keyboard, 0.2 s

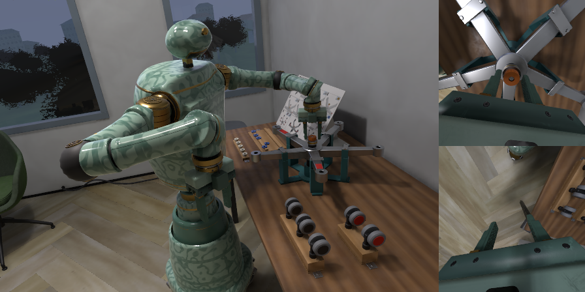R -65 438 597, 0 100 0, 77 0 64, 63. L 328 540 1175, 1 100 0, 96 -1 -27, 43. Base. Camera 737, -5 41 91, 99 13 0

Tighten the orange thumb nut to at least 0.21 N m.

L> s1 q24
